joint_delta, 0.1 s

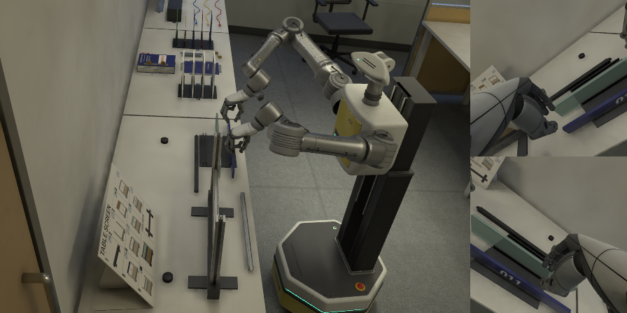R joints 93 90 -95 125 -118 55 -109, 533 -315 149, 3 1 -100, 100 -7 3, 20, tips 16 32 134, 26 68 135, 7 69 135, -11 44 71. L joints 102 32 -96 125 55 -80 118, 547 -75 155, 3 0 -100, -100 6 -3, 20, tips 16 -32 134, 26 -69 135, 6 -69 136, -11 -43 71. Torso joints 605. Base. Camera 894 1442 1317, -17 -77 -61, -98 15 9

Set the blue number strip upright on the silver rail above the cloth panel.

R460542476483472441467500t500500500m500499500r500500500 L487426492439487501510500t500500500i500500500r500500500 B500500500
